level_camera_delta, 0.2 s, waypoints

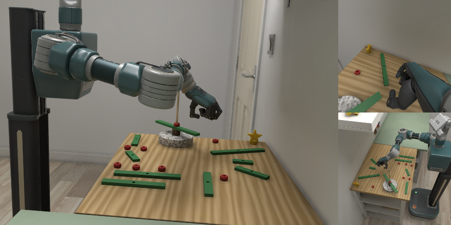R 144 280 1218, 7 96 25, 97 0 -26, 22, tips 17 21 107, 16 73 108, 6 43 74, -10 40 66, -22 39 59. Base. Camera 409, 1 21 98, 100 -5 0

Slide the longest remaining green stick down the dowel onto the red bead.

R522513502500520500501t499499500i500501500m500500500r500500500l501500499 B500500500
